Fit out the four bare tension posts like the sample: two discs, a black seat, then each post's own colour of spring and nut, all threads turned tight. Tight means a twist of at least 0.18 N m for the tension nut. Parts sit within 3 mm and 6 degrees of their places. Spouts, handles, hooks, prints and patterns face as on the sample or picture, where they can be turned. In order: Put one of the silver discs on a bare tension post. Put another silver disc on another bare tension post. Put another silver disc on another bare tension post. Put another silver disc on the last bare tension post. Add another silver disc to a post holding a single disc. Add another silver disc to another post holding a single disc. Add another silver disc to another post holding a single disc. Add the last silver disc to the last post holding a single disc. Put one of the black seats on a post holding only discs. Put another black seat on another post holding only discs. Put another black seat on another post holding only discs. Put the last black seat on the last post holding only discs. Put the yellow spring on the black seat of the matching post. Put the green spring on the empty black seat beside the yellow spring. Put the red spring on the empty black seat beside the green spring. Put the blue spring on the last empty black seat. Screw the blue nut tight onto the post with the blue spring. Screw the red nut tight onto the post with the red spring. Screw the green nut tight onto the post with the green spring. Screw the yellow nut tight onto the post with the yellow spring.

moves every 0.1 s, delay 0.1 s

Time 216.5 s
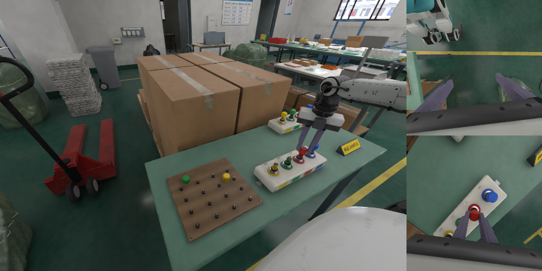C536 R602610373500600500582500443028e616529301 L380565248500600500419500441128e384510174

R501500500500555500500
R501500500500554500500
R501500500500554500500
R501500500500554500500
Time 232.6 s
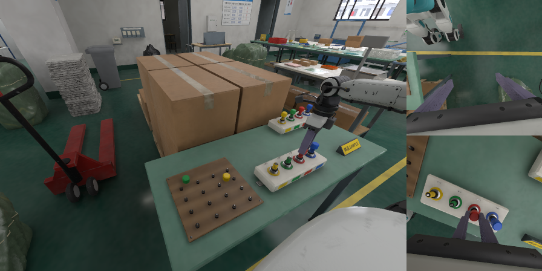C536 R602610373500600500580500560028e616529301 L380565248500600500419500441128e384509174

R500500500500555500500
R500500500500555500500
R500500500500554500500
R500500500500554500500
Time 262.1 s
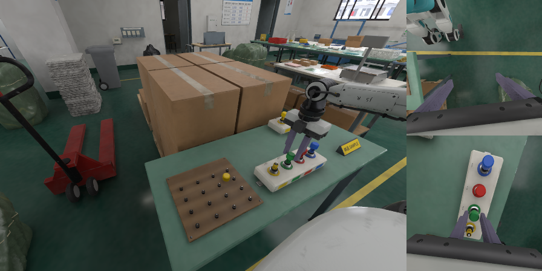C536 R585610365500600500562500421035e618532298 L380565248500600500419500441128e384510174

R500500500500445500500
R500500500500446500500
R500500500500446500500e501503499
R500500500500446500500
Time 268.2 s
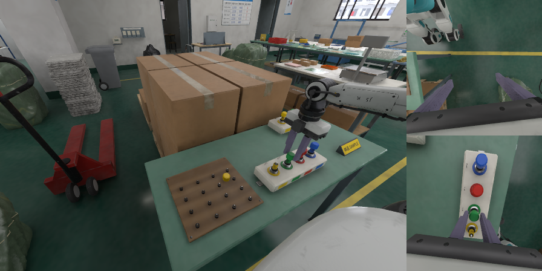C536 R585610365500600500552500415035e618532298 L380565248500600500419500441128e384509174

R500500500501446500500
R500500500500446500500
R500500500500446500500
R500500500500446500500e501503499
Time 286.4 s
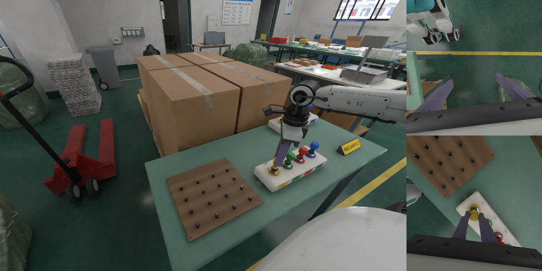C536 R569610357500600500544500590028e617532300 L380565248500600500419500441128e384509174

R501500500500550500500e500504501
R501500500500551500500
R500500500500551500500
R500500500500551500500
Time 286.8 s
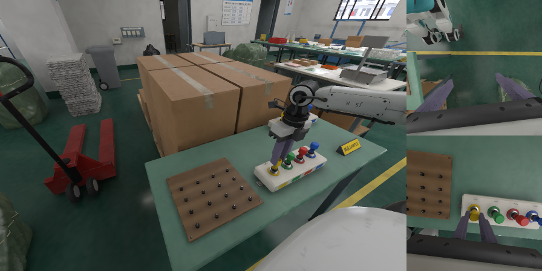C536 R569610357500600500594500534028e617533300 L380565248500600500419500442128e384509174

R500500500500551501500
R500500500500550501500
R500500500500550500500
R500500500500551500500
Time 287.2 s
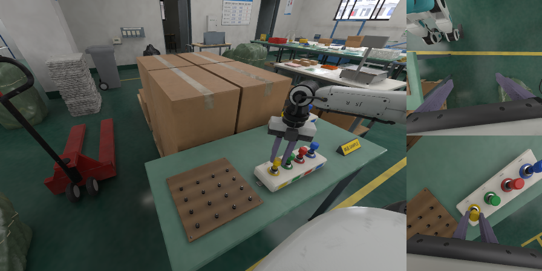C536 R569610357500600500591500458028e617533300 L380565248500600500419500441128e384509174

R500500500500551500500
R500500500500551500500
R500500500500551500500
R500500500500550500500
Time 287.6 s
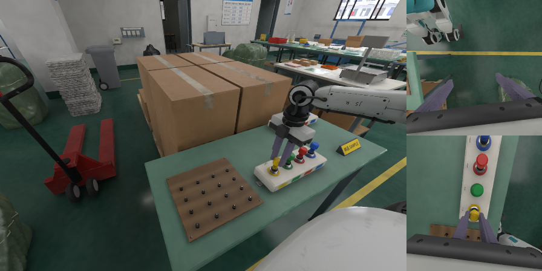C536 R569610357500600500535500406028e617533300 L380565248500600500419500441128e384509174

R500500500500550500510
R500500500500551500507e501502499
R500500500500544500500
R500500500500506500500
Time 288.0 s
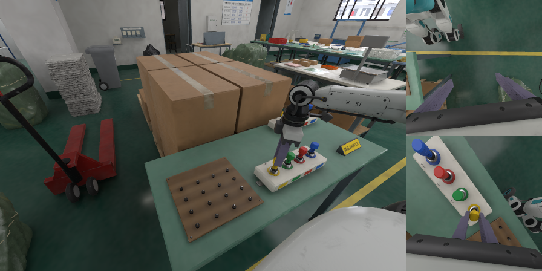C536 R569610357500600500461500408029e617532300 L380565248500600500419500441128e384509174

R500500500500466500500
R500500500500449500500
R500500500500446500500
R500500500500445500500
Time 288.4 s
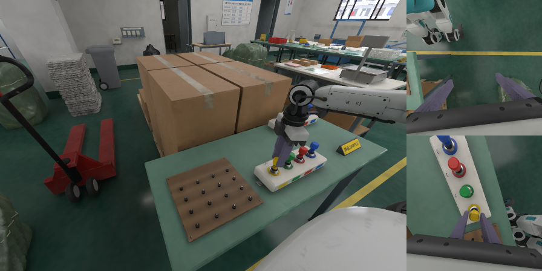C536 R569610357500600500507500400035e617533300 L380565248500600500419500441128e384509174

R500500500500445500500
R500500500500446500500
R500500500500446500500e502502498
R500500500500446500500
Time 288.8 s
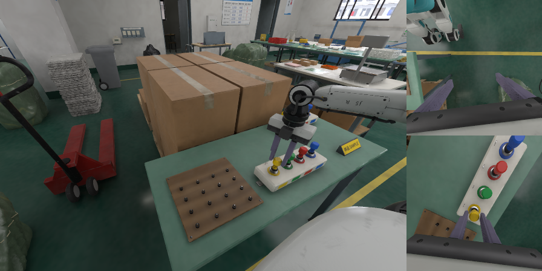C536 R569610357500600500579500439035e617532300 L380565248500600500419500441128e384509174

R500500500500445500500
R500500500500445500500
R500500500500446500500
R500500500500446500500
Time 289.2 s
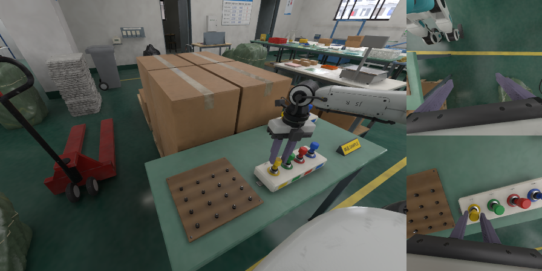C536 R569610357500600500598500517035e617533300 L380565248500600500419500441128e384509174

R500500500500446500500
R500500500500446500500
R500500500500445500500
R500500500500445500500
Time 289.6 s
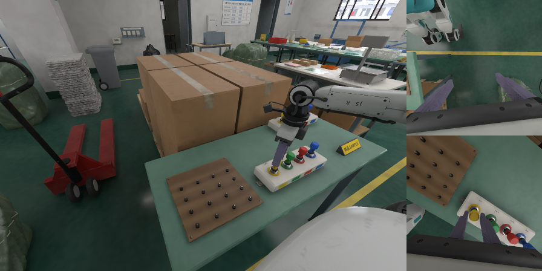C536 R569610357500600500554500584035e617533300 L380565248500600500419500441128e384509174

R500500500500446500500e501502499
R500500500500446500500
R500500500500446500500
R500500500500446500500
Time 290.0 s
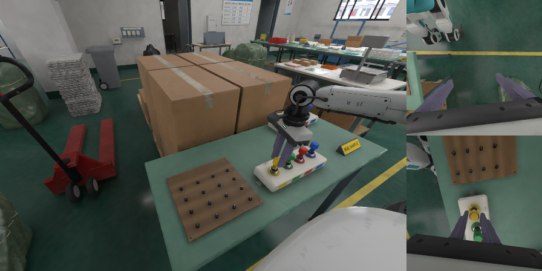C536 R569610357500600500473500596035e617533300 L380565248500600500419500441128e384509174

R500500500500446500500
R500500500500445500500
R500500500500445500488
R500500500500446499500
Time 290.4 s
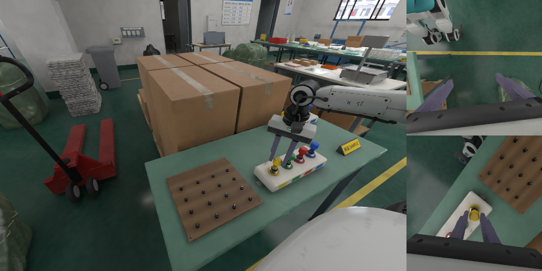C536 R569610357500600500411500545035e617532300 L380565248500600500419500441128e384509174

R500500500500450499500e500503501
R500500500500469500500
R500500500500489500500
R500500500500498500492
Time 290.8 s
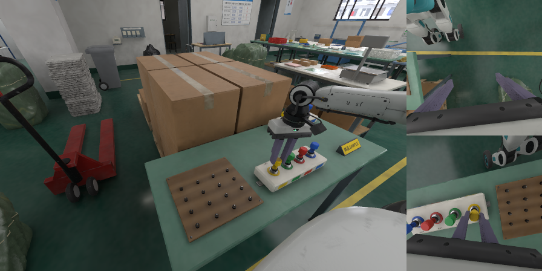C536 R569610357500600500401500488028e617533300 L380565248500600500419500442128e384509174

hold
hold
hold
R500500500500523500500
R500500500500547500500
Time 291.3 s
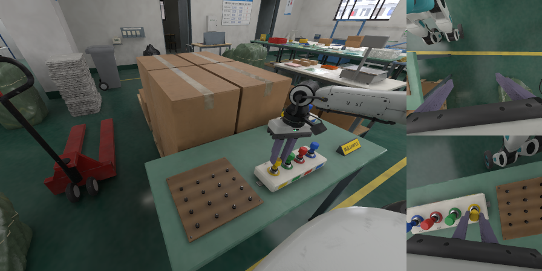C536 R569610357500600500400500492028e617533300 L380565248500600500419500441128e384509174

R500500500500554500500
R500500500500554500500
R500500500500554500500
R500500500500554500500
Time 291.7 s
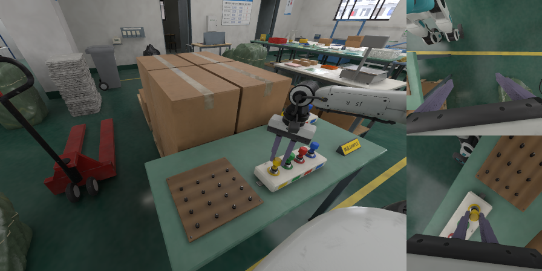C536 R569610357500600500426500568028e617533300 L380565248500600500419500441128e384509174

R500500500500555500500e502503498
R500500500500555501500
R500500500500554501500
R500500500500554500500
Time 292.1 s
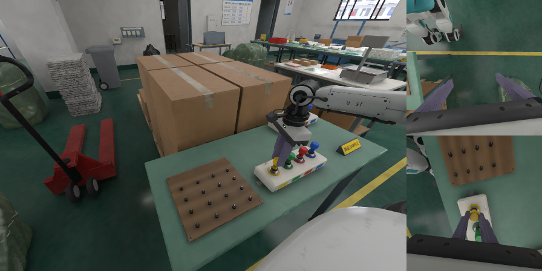C536 R569610357500600500500500600028e617533300 L380565248500600500419500441128e384509174

R500500500500554500500
R500500500500555500500
R500500500500555500500
R500500500500554500500
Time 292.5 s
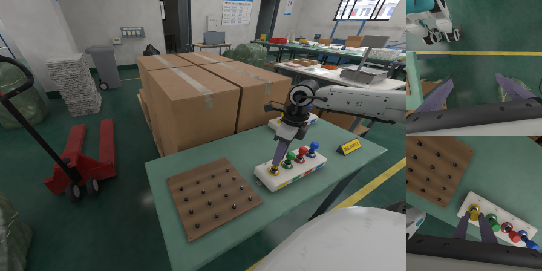C536 R569610357500600500574500567028e617533300 L380565248500600500419500441128e384509174

R500500500500554500500
R500500500500555500500
R500500500500555501500
R500500500500554501500e501502499
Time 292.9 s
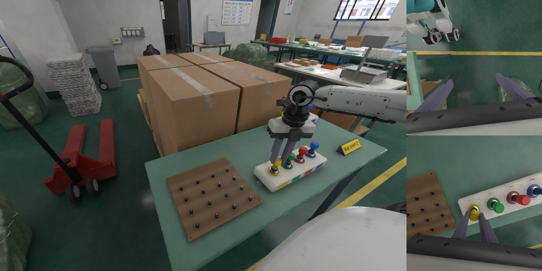C536 R569610357500600500600500490028e617532300 L380565248500600500419500441128e384509174

R500500500500554500500
R500500500500554500500
R501500500500554500500
R501500500500555500500
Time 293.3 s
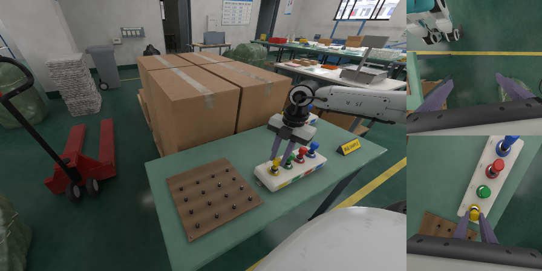C536 R569610357500600500560500420028e617533300 L380565248500600500419500442128e384509174

R501500500500555500500
R501500500500554500510
R501500500500554500506
R501500500500547500500
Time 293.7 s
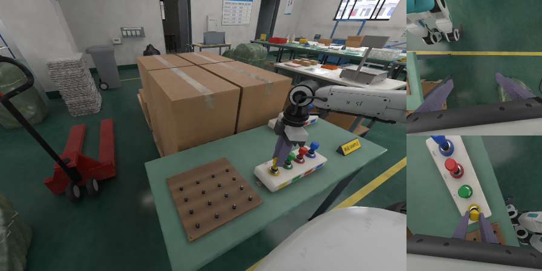C536 R569610357500600500481500402028e617532300 L380565248500600500419500441128e384509174

R501500500500509500500
R500500500500467500500
R499500500500449500500e500504501
R499500500500446500500
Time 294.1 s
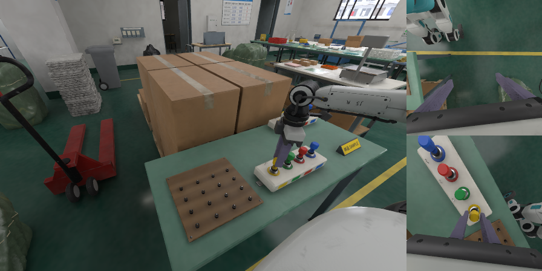C536 R569610357500600500487500401034e617532300 L380565248500600500419500441128e384509174

R500500500500445500500
R500500499500445500500
R500500500500446500500
R500500500500446500500
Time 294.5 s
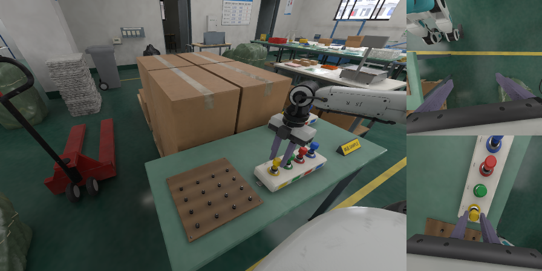C536 R569610357500600500565500424034e617533300 L380565248500600500419500441128e384509174

R500500500500446500500
R500500500500446500500
R500500500500445500500
R500500500500445500500
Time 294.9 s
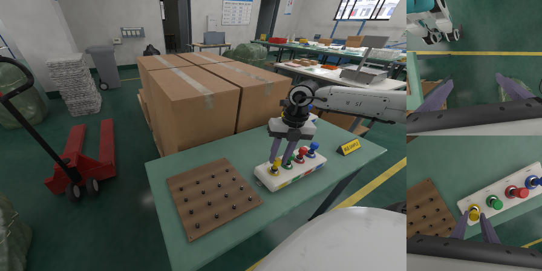C536 R569610357500600500600500497034e617533300 L380565248500600500419500441128e384509174

R500500500500446500500e502503498
R500500500500446500500
R500500500500446500500
R500500500500446500500
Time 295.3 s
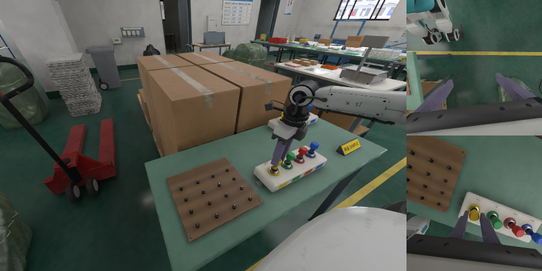C536 R569610357500600500570500572034e617533300 L380565248500600500419500441128e384509174

R500500500500445500500
R500500500500445500500
R500500500500446500500
R500500500500446500500
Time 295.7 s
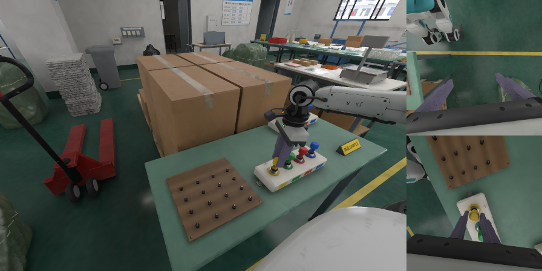C536 R569610357500600500494500600034e617533300 L380565248500600500419500441128e384509174

R500500500500446500500
R500500500500446500500
R500500500500446500500
R500500500500445500489
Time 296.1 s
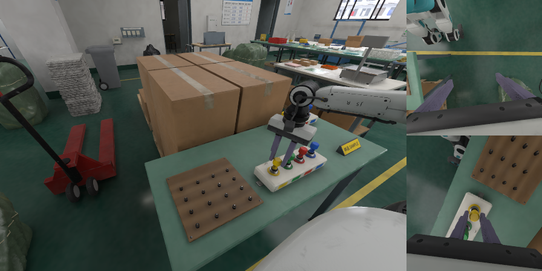C536 R569610357500600500422500563034e617532300 L380565248500600500419500441128e384509174

R500500500500445500500e500504501
R500500500500450500500
R500500501500469500500
R500500500500489499500
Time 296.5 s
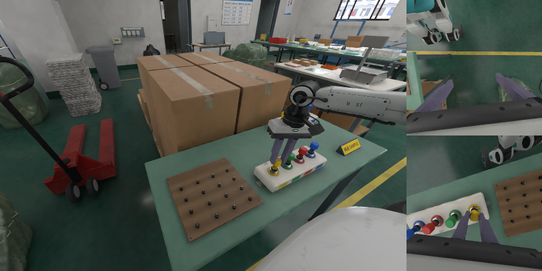C536 R569610357499600500400499492028e617533300 L380565248500600500419500442128e384509174

hold
R500500500500500500493
hold
R500500500500500500504
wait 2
R500500500500523500500
R500500500500547500500
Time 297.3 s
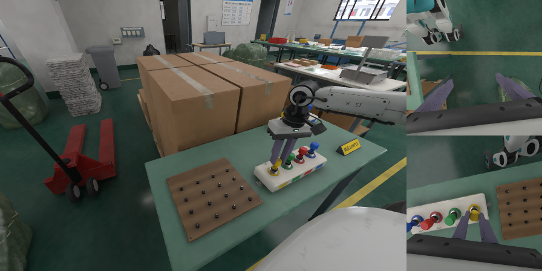C536 R569610357500600500401500487028e617534300 L380565248500600500419500441128e384509174

R500500500500554500500
R500500500500554500500
R501500500500554500500
R501500500500554500500
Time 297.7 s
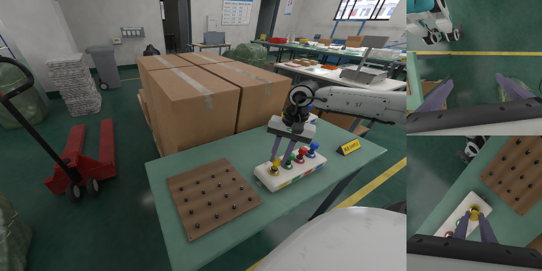C536 R569610357500600500420500559028e617533300 L380565248500600500419500441128e384509174

R501500500500555500500
R501500500500555500500
R501500500500554500500e502503498
R501500500500554500500
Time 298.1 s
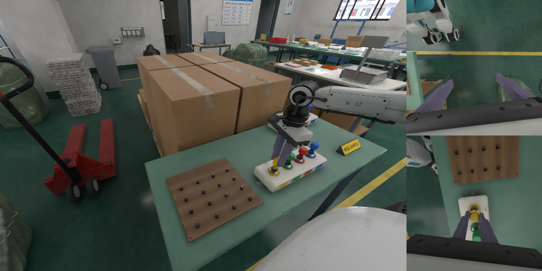C536 R569610357500600500490500599028e617533300 L380565248500600500419500441128e384509174

R501500500500555500500
R501500500500555500500
R501500500500554500500
R501500500500554500500
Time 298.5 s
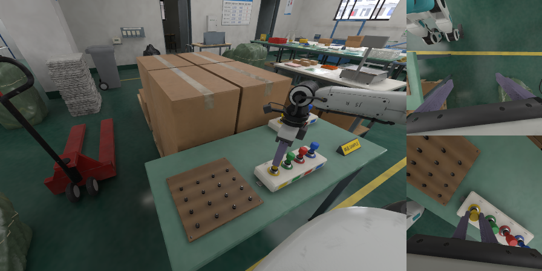C536 R569610357500600500567500575028e617533300 L380565248500600500419500441128e384509174

R501500500500555500500
R500500500500555500500
R500500500500554500500
R500500500500554500500
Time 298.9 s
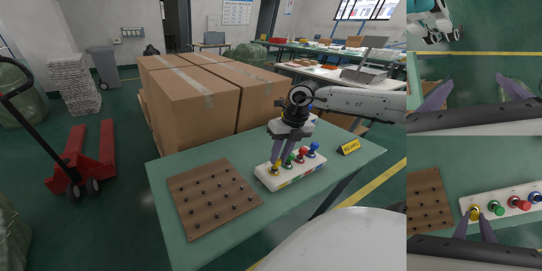C536 R569610357500600500600500501028e617533300 L380565248500600500419500441128e384509174

R500500500500555500500
R500500500500555500500
R500500500500554500500e501501499
R500500500500554500500
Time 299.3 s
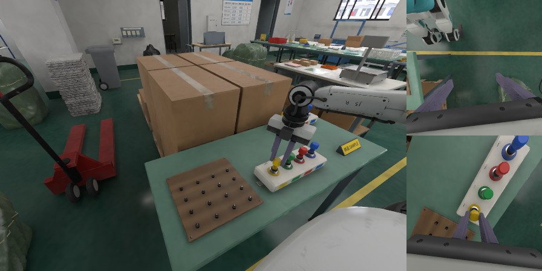C536 R569610357500600500568500426028e617532300 L380565248500600500419500441128e384509174

R500500500500554500500
R500500500500554500510
R500500500500555500507
R500500500500547500500
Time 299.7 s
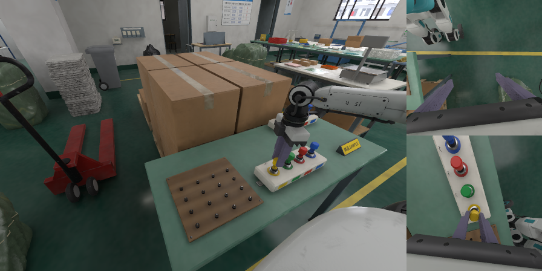C536 R569610357500600500492500400028e617533300 L380565248500600500419500441128e384509174

R500500500500508500500
R500500500500467500500e502503498
R500500500500449500500
R500500500500446500500
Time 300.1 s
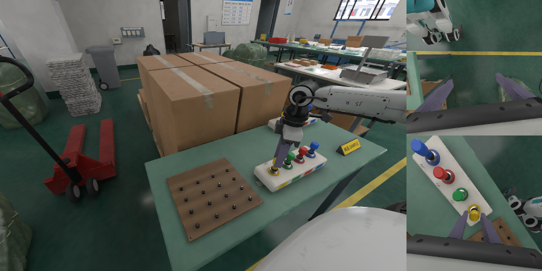C536 R569610357500600500477500403038e617533300 L380565248500600500419500441128e384509174

R500501500500446500500
R500500500500445500500
R500500500500445500500
R500500500500446500500
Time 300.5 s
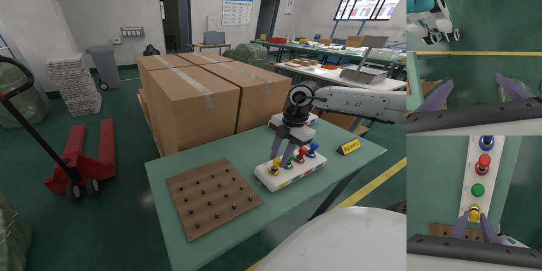C536 R569610357500600500557500418035e617533300 L380565248500600500419500441128e384509174

R500500500500446500500
R500500500500446500500
R500500500500446500500
R500500500500445501500
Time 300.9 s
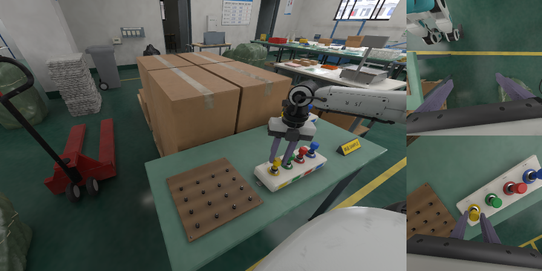C536 R569610357500600500599500487035e617533300 L380565248500600500419500441128e384509174

R500500500500445501500e501502499
R500500500501446500500
R500500500501446500500
R500500500500446500500
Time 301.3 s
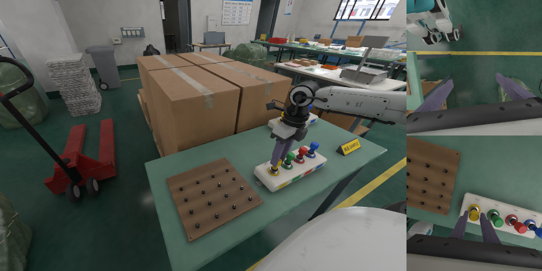C536 R569610357500600500576500564035e617533300 L380565248500600500419500442128e384509174

R500500500500446500500
R500500500500446500500
R500500500500445500500
R500500500500445500500
